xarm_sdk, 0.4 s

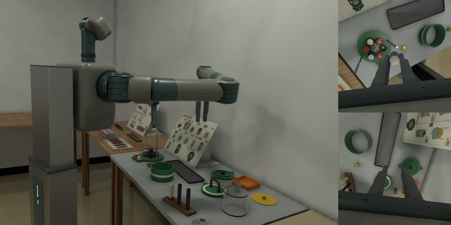R 606 -236 1078, 0 0 -100, 97 -26 0, 37. L 553 97 1004, -14 -22 -97, -50 -83 26, 25. Base. Camera -546 -1138 1348, 70 70 -16, 71 -70 4
right.set_servo_cartesian([605.8, -235.8, 1078.1, 180.0, -0.3, 75.2])
right.set_gripper_position(245)
left.set_servo_cartesian([553.2, 96.7, 1003.6, 164.9, 0.3, -31.0])
left.set_gripper_position(165)
base.move(0.0, 0.0, 0.0)

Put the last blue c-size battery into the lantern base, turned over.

right.set_servo_cartesian([605.0, -236.3, 1078.1, 180.0, -0.1, 75.2])
left.set_servo_cartesian([547.2, 105.1, 912.7, 179.6, 0.1, -37.8])
left.set_gripper_position(0)
